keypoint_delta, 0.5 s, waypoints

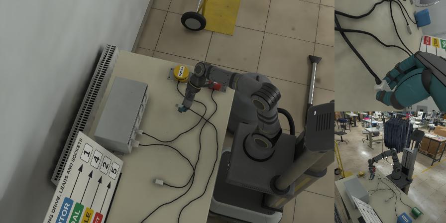R 76 1589 778, -35 93 10, -28 0 -96, 12, tips 13 25 104, 17 50 106, 4 51 106. Base. Camera 1633, 0 90 43, 100 0 0

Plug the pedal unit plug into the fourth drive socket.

R386488470495500487502500510t502521492i500485494m500492497 B500500500
